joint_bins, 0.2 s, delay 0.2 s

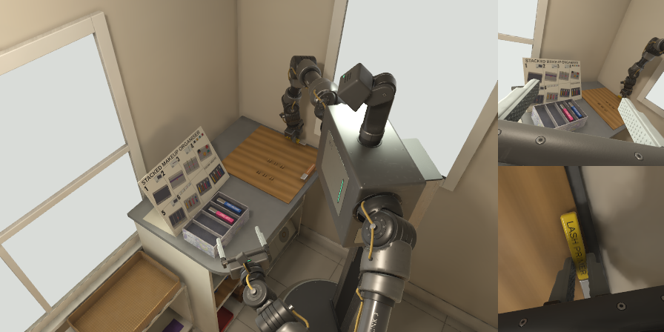R joints 40 86 -124 79 -18 -4 -44, 58 -751 38, -21 -21 -95, -67 -68 30, 17. L joints 39 59 -52 128 -20 14 -111, 435 115 425, 18 -98 -7, -98 -19 8, 110. Torso joints 904. Base. Camera 479 778 1381, -8 -71 -70, -99 11 0

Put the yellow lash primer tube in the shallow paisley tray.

137 143 150 152 98 117 104 18 129 127 128 127 127 127 128 255 128 128 128 128
